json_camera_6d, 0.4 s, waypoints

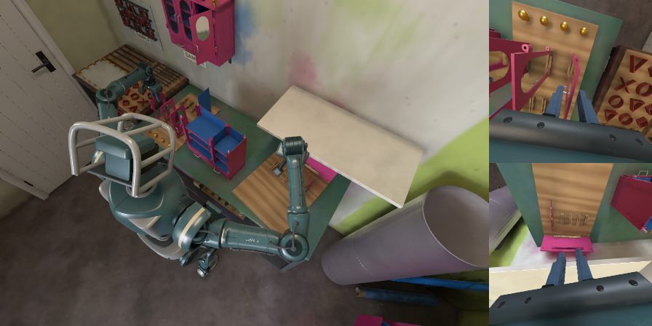R 192 -15 917, 18 18 97, -89 -38 24, 20. L -537 -396 1392, -3 51 86, -81 -52 27, 27. Base. Camera 1234, 3 -51 -86
{"right": {"position": [0.192, -0.015, 0.917], "rotation": [-0.412, 0.907, -0.089, -0.893, -0.382, 0.237], "gripper": 0.020}, "left": {"position": [-0.537, -0.396, 1.392], "rotation": [-0.587, 0.689, -0.426, -0.809, -0.520, 0.274], "gripper": 0.027}, "base": [0.000, 0.000, 0.000]}

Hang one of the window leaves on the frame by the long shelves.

{"right": {"position": [0.192, -0.015, 0.917], "rotation": [-0.412, 0.907, -0.089, -0.893, -0.383, 0.237], "gripper": 0.020}, "left": {"position": [-0.537, -0.396, 1.392], "rotation": [-0.590, 0.689, -0.421, -0.807, -0.521, 0.278], "gripper": 0.000}, "base": [0.000, 0.000, 0.000]}
